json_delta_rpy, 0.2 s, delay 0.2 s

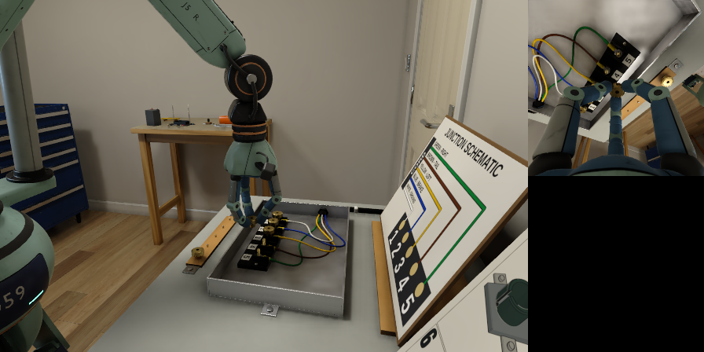R 442 200 75, 0 0 -100, -100 -9 0, 16, tips 0 -15 146, 15 9 146, -14 8 146. Base. Camera 622 -348 343, -26 91 -31, 96 26 -3

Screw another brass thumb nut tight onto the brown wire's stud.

{"arm": {"position": {"x": 1.8, "y": 0.3, "z": -0.6}, "rotation": {"roll": 0.1, "pitch": -0.1, "yaw": 0.4}, "grip": 0.01}}
